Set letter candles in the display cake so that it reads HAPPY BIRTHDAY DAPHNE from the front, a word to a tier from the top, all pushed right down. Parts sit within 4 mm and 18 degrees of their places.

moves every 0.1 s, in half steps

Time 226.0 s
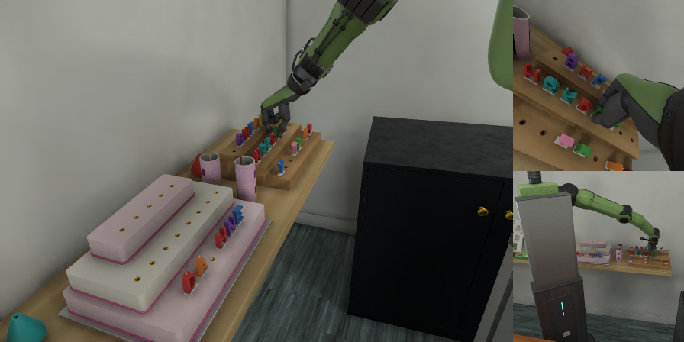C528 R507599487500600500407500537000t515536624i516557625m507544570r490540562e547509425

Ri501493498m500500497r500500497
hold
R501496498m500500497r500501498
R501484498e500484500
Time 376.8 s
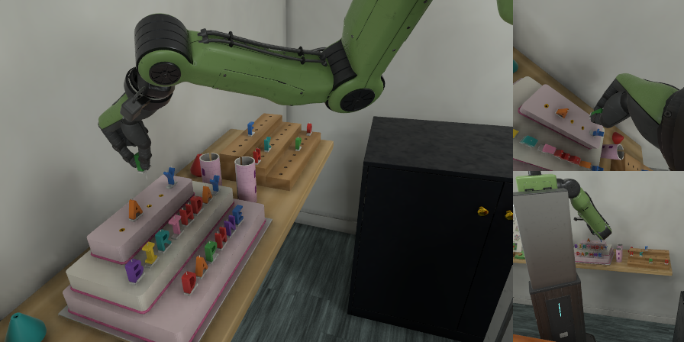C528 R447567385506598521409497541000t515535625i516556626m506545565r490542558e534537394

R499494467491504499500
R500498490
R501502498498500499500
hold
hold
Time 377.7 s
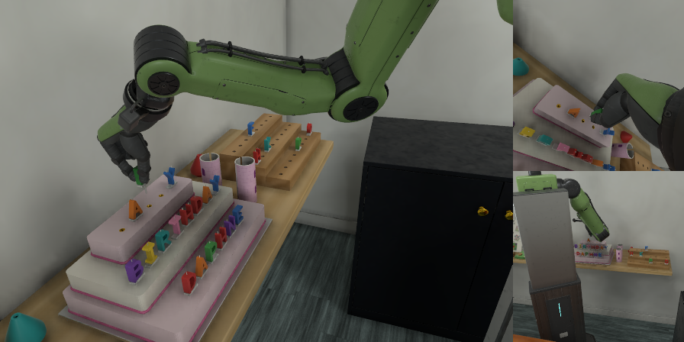C528 R447572383507598517408499540000t515535625i516556626m506545565r490542558e534540391

R500536500498496499500
R500528500497496500500
R500524500
R500522500498496499500
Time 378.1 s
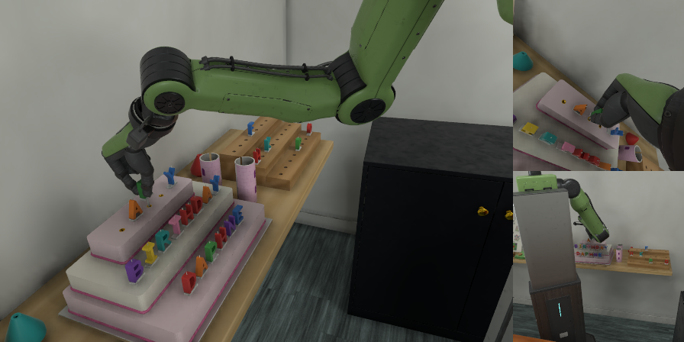C528 R447579383507598516407500538000t515535625i516556626m506545565r490542558e537541390

R500520500
R500520500499496502500
R500518500
R502512501
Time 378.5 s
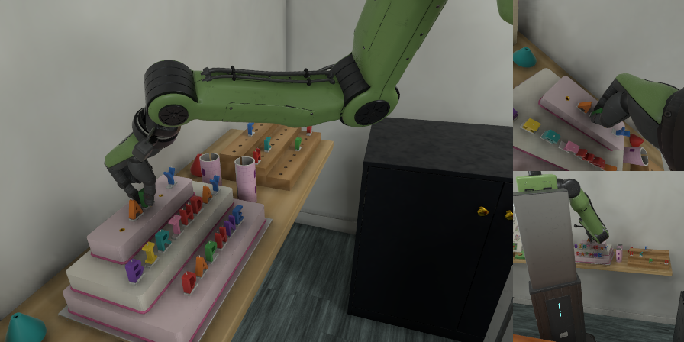C528 R447582383506599516407500536000t515535625i516556626m506545565r490542558e538541389

R501504498500500500500
hold
hold
R500500500t502506498i501494498
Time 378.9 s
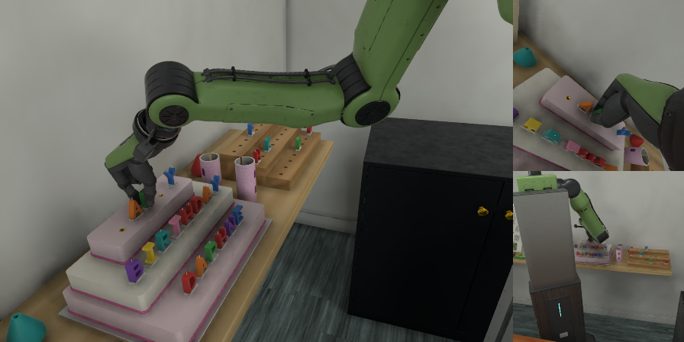C528 R447583383506599515407500536000t515535625i516556626m506545565r490542558e538541389

R500498500t500502499i500498499
Rt500499500i500501500
Rt500498500i500502500
Rt500497500i500503500
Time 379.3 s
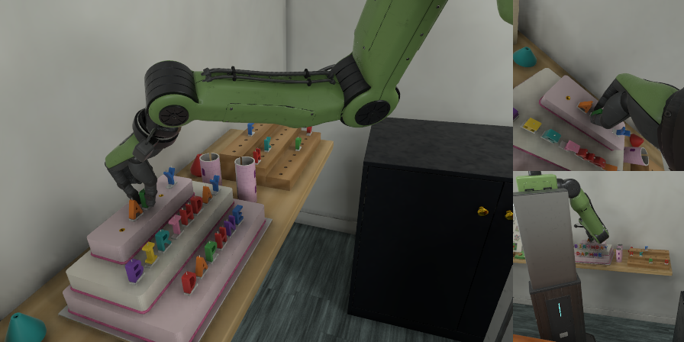C528 R447583383506599515407500536003t515533625i516558626m506545565r490542558e538541389

Rt500496500i499504500
Rt500494500i499508500m500499503r500499504
Rt500497500m500499505r500499505
R500498500i500504500m500501504r500499505
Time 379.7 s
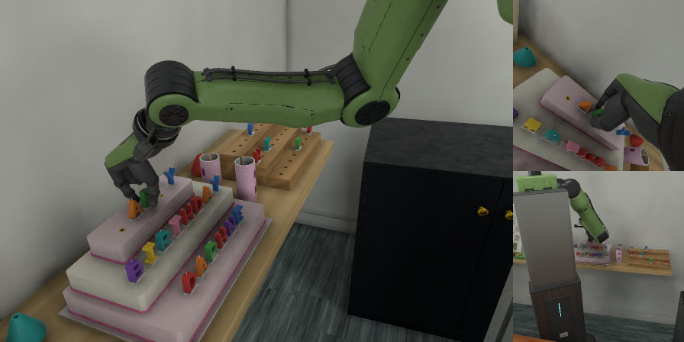C528 R447583383506599515407500536011t515528625i515565626m507544569r490541562e538541389

R500488500m500501504r500499504e498486499
R500476500m500500502r500499503e498474499
R500472500m500500502e500470500
R500480500m500500502r500500501e500478500
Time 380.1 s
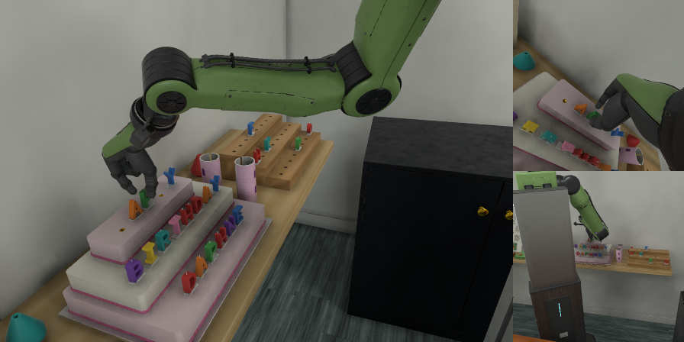C528 R447578383506599516407500536012t515528625i516565626m507544572r490540565e538537389

hold
hold
Rm500499501
hold
Rm500499501
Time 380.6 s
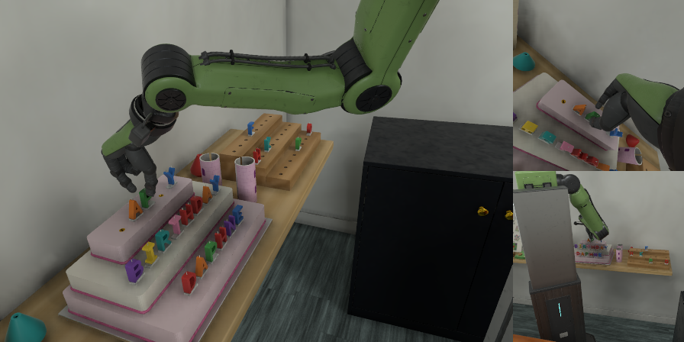C528 R447577383506599515407500536011t515528625i516565626m507544574r490540566e538536389

R503490502
R506472509503504502500
R514466532508506506500
R529476569514502508500
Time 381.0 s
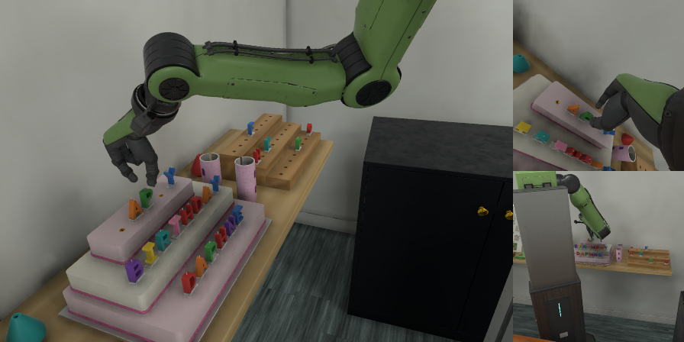C528 R448573386504598518408497538011t515528625i516565626m507543574r490540566e539533393

R543492599519498511500
R551508612519494508500
R552518614518490503500
R553526613514486498500
